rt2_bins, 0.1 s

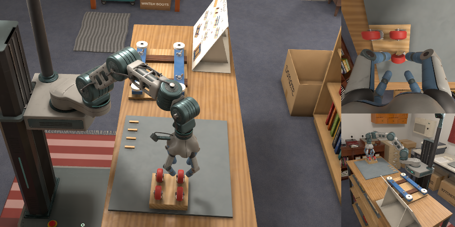R 544 -412 131, -1 -1 -100, 74 67 -1, 57, tips 0 -38 158, 38 0 157, 0 38 157, -38 0 157. Base. Camera 496 -1451 1308, 0 75 -67, 100 2 2

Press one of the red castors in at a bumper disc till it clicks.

0 128 128 123 128 128 130 168 128 130 128 126 128 128 128 126 128 130 128 128 128 128 128
